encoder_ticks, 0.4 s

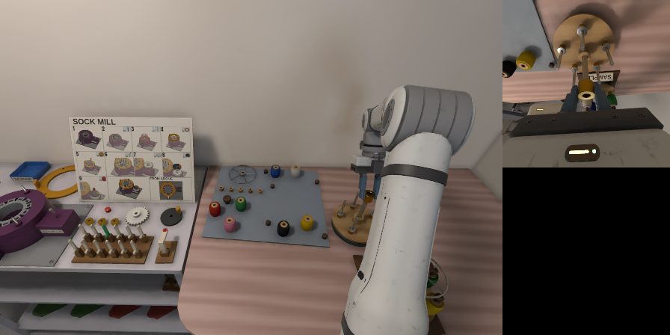R joints 19 40 84 -9 84 -16, 535 -195 162, -48 0 -88, 1 -100 0, 30. Torso joints 481. Base. Camera 9 152 721, 76 2 -65, 3 -100 0
2259,2502,3004,1946,2998,1868,30,481,0,0,2048

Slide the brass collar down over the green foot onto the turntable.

2258,2536,3021,1945,2947,1876,25,481,0,0,2048
